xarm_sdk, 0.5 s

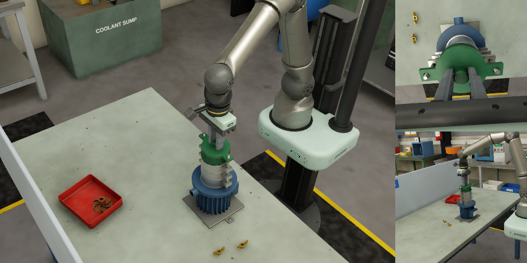R 496 66 281, 0 0 -100, -6 -100 0, 23. Base. Camera 1121 710 1117, -49 -57 -66, -76 65 1
arm.set_servo_cartesian([496.3, 65.6, 281.4, 180.0, 0.0, -3.7])
arm.set_gripper_position(176)
base.move(0.0, 0.0, 0.0)

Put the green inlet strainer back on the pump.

arm.set_servo_cartesian([496.3, 65.5, 274.9, 179.9, 0.1, -3.2])
arm.set_gripper_position(315)
base.move(0.0, -0.1, 0.0)
